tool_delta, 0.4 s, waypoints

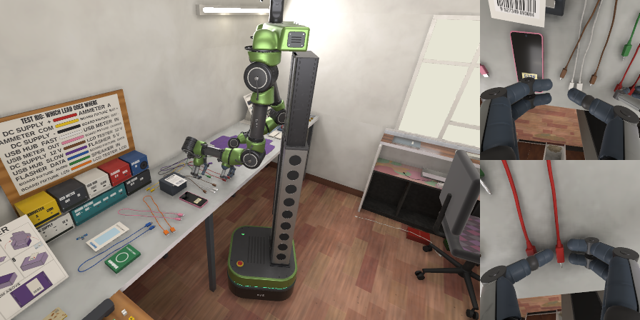R -62 957 1404, 3 100 2, 57 -3 82, 19, tips 0 -17 127, 12 18 131, -12 19 131. L -212 843 1249, 0 100 -4, 52 4 86, 21, tips 0 19 130, 12 -19 130, -12 -19 131. Base. Camera 1757, 1 50 86, 100 -2 0

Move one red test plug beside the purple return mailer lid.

R500502504499499501491t500504502i500493500m500493500 L501500500500500501501t500500500i500500500m500500500 B500500501
